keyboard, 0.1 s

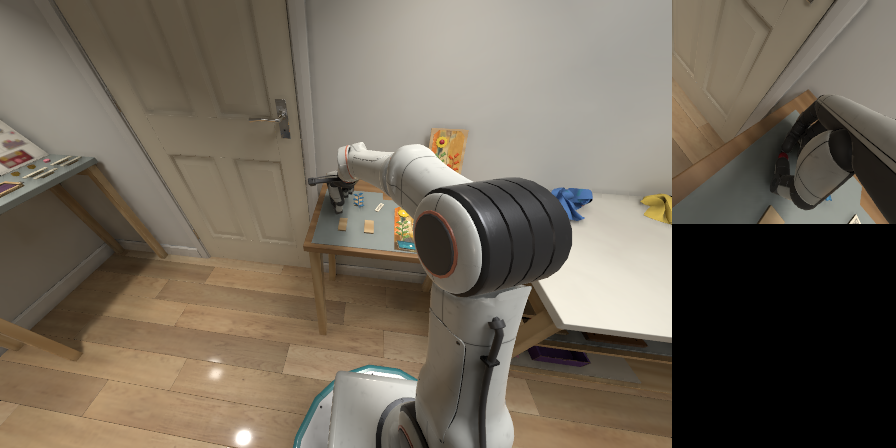R -2 538 659, 0 100 1, -22 -1 98, 0, tips 24 50 155, 26 83 156, 9 61 97, -14 57 87, -30 57 78. Base. Camera 536, 0 69 73, 100 0 0

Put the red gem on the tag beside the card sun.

> r3 x1 middle 0 1 -1 ring 0 1 -1 little 0 0 -1
